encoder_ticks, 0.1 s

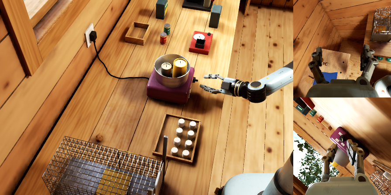R joints -36 2 120 -69 -68 40, 237 -447 61, 36 -87 -35, 52 50 -70, 30. L joints 47 15 116 29 -103 156, 597 249 461, 81 -23 -54, -47 -81 -36, 104. Torso joints 578. Camera 908 249 1011, -32 -58 -75, -88 48 0
1640,2072,3414,1267,1276,2508,30,2583,2217,3365,2373,872,3824,104,578

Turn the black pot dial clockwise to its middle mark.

1648,2096,3402,1285,1267,2516,24,2584,2215,3364,2371,871,3823,104,578
